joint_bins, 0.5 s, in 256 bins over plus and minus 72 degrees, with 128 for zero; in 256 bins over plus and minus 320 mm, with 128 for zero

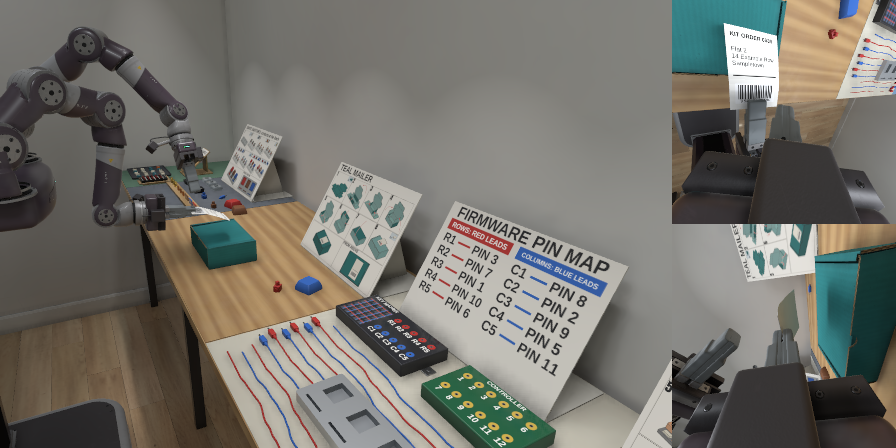R joints -33 49 48 98 34 -97 98, 482 -64 961, 99 -1 -10, -10 -1 -99, 0. L joints -20 48 -9 101 -131 -35 160, 497 -73 1030, 7 -49 -87, -1 -87 49, 0. Torso joints 779. Base. Camera 218 -1423 1396, 45 83 -34, 88 -48 1

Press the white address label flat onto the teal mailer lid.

132 145 121 108 123 136 122 0 131 144 131 112 138 139 93 0 128 128 128 128
